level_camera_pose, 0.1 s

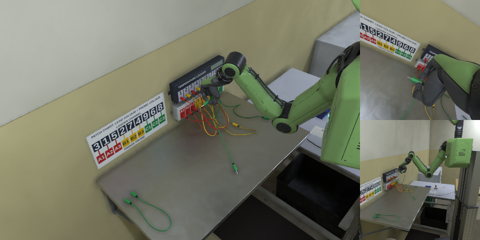R 55 731 951, -5 99 -11, -57 6 82, 1, tips 21 35 106, 18 58 108, 7 46 63, -10 43 56. Base. Camera 1030, -5 65 76, 100 8 0
R514683488495599489443506582001t500500500i500500500m500500500r500500500 B500500500

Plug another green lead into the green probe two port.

R515674486474596491456497590000t500514492i503487492
